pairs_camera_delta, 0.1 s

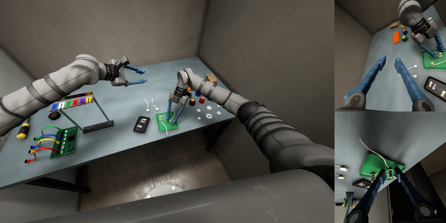R 26 45 713, -27 88 39, 83 42 -37, 26. L -128 -179 608, 59 -15 79, 20 98 4, 28. Camera 620, 0 -62 -78

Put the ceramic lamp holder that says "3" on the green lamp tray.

R: position x=+1 y=-5 z=-4 rotation rx=+0.1 ry=+0.1 rz=+0.0
